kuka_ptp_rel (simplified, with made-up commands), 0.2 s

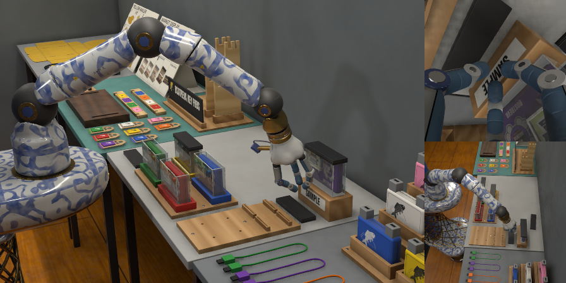R joints 27 55 0 72 19 36 -44, 663 -262 72, 36 2 -93, 93 4 36, 15, tips 0 -16 146, 13 8 146, -14 8 146. Torso joints 548. Base. Camera -115 -1612 780, 35 87 -35, 92 -39 -4

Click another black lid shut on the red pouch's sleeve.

PTP_REL {A1 0.33, A2 0.53, A3 0.22, A4 -0.41, A5 0.03, A6 -0.18, A7 -0.34}
GRIP(16.3)
